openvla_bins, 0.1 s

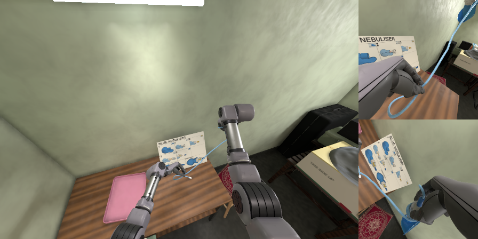R 282 64 706, 42 63 65, -56 -39 74, 26, tips 15 25 125, 22 65 125, 5 68 126, -12 43 56, -28 40 51. L 31 367 814, 71 65 26, -29 61 -74, 0, tips 15 -37 126, 21 -54 126, 5 -50 127, -12 -43 56, -28 -40 51. Base. Head 6 40. Camera 1028, 0 -77 -64

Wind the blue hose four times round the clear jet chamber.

130 142 126 114 135 134 29 128 128 128 128 128 128 128 128 128 128 128 128 128 128 128 119 129 129 132 125 132 0 128 128 128 128 128 128 128 128 128 128 128 128 128 128 128 128 128 128 128 128
